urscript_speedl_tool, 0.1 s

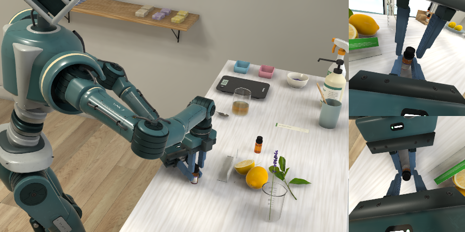R 143 931 1453, 0 100 1, 73 0 68, 33. L 141 967 1453, 58 31 -75, -79 0 -61, 23. Camera 994, 4 46 89, 100 -8 0

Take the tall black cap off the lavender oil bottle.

speedl(in_tool([-0.004, -0.005, 0.001, -0.01, -0.01, 1.82]), a=5) # right
rq_move(180) # right
speedl(in_tool([0.000, 0.001, 0.000, 0.00, 0.00, 0.00]), a=5) # left
rq_move(255) # left
